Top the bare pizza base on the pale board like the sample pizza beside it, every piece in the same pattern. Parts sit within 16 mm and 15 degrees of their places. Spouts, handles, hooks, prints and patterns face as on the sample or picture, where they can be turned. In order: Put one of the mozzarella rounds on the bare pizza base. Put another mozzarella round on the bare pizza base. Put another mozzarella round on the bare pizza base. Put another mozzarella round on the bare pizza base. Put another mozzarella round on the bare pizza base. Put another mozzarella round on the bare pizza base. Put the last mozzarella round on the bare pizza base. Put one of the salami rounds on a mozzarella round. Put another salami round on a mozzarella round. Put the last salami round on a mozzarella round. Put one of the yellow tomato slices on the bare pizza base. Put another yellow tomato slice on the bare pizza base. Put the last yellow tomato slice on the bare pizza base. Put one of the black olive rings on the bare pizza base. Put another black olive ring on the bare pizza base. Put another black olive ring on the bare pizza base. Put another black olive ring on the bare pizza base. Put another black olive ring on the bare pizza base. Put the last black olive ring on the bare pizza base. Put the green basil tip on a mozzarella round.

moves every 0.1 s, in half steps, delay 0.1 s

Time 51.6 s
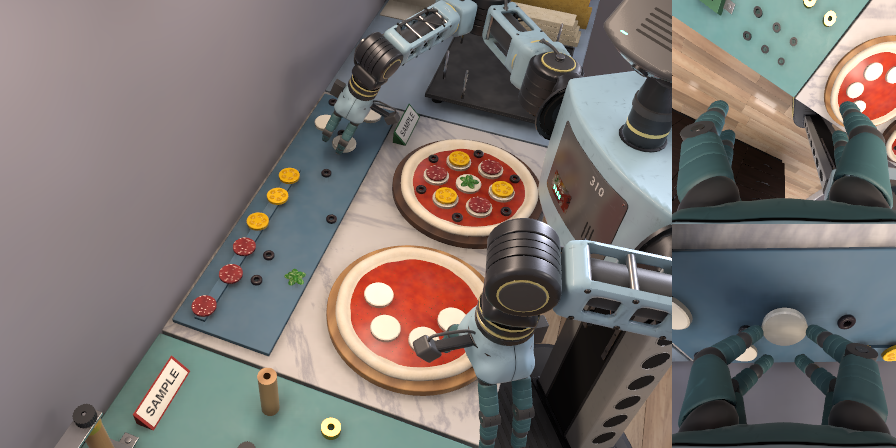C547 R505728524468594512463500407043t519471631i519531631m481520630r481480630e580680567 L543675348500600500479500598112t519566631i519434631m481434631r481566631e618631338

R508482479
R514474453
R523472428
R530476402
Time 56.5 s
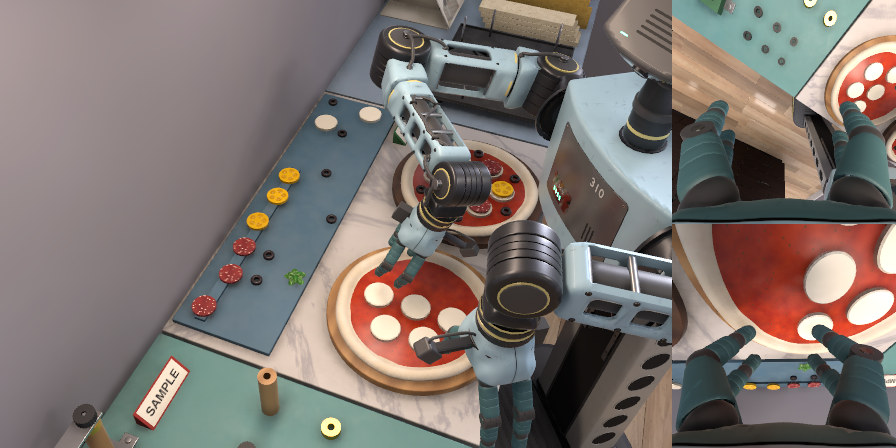C547 R528723438467594512463499407057t519463631i519537631m481536631r481464631e531669503 L543675348500600500479500598112t519566631i519434631m481434631r481566631e618631338

R459500646
R457500646
R459500648503502501500
R457500648503502503500
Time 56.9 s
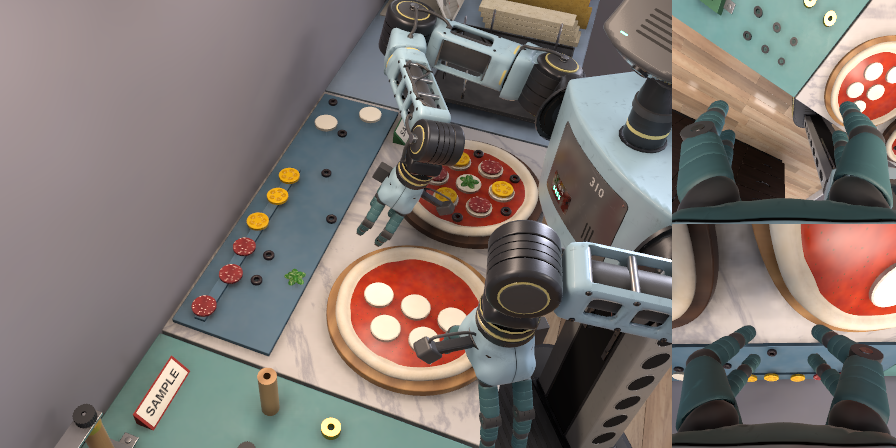C547 R521723461466593512463499407057t519463631i519537631m481536631r481464631e536670528 L543675348500600500479500598112t519566631i519434631m481434631r481566631e618631338

R457500648
R457500646503500503500
R457500646
R457500646503500503500
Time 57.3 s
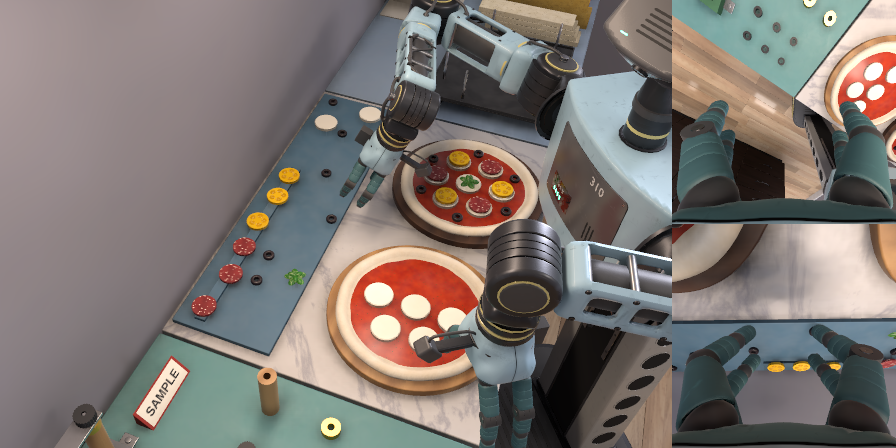C547 R514723485464593513463499407057t519463631i519537631m481536631r481464631e550674550 L543675348500600500479500598112t519566631i519434631m481434631r481566631e618631338

R457498648
R457498648503502503500
R457498648503502503500
R457500646
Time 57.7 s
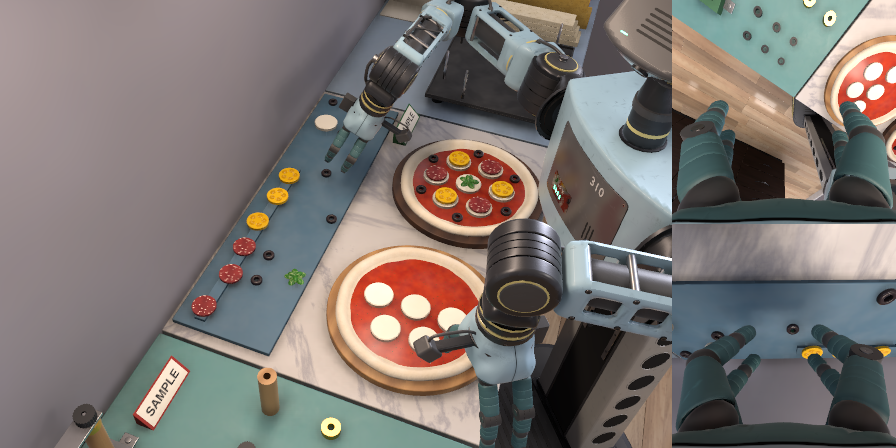C547 R507723509464592514463499407057t519463631i519537631m481536631r481464631e568678563 L543675348500600500479500598112t519566631i519434631m481434631r481566631e618631338

R456502644503500503500
R459510639
R463522627503500503500
R470530608e537514509 Le498500501
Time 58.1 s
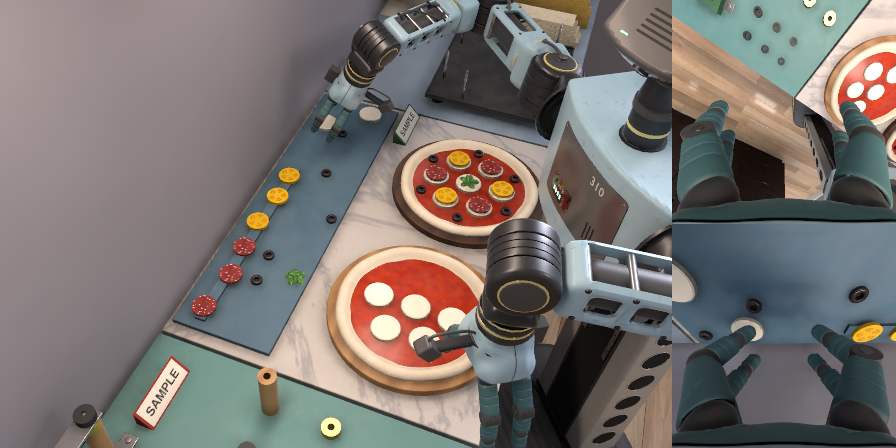C547 R500724531463592514463499407057t519463631i519537631m481536631r481464631e581680568 L543675348500600500479500598112t519566631i519434631m481434631r481566631e618631338

R476534588502500506500
R482530562
R489526539
hold
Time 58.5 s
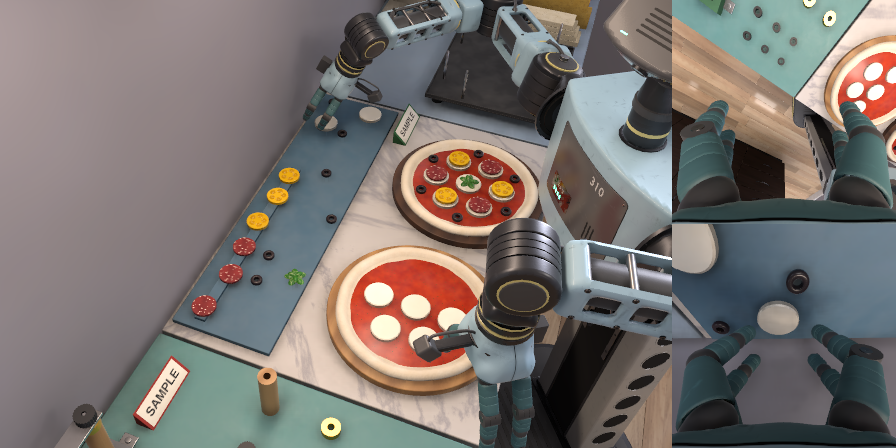C547 R496729545461591515463499407057t519463631i519537631m481536631r481464631e587682569 L543675348500600500479500598112t519566631i519434631m481434631r481566631e618631338

R501506508
hold
hold
hold
hold
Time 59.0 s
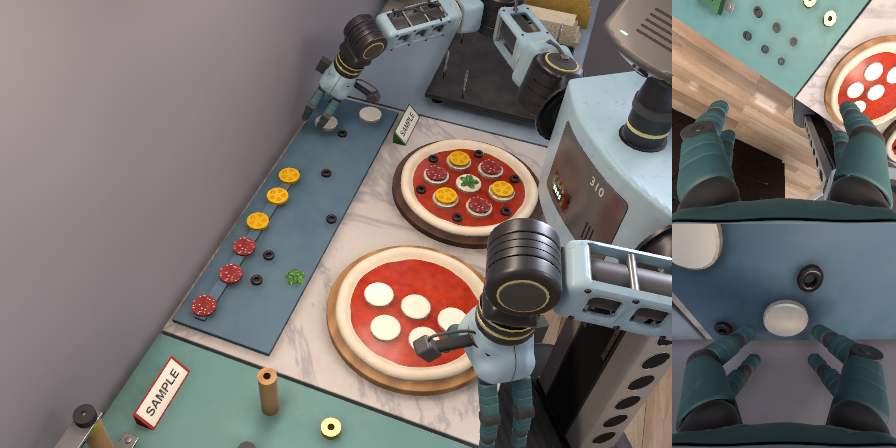C547 R495730547460591515463499407057t519463631i519537631m481536631r481464631e588682569 L543675348500600500479500598112t519566631i519434631m481434631r481566631e618631338

hold
R501500497
R503498495
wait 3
R502512499
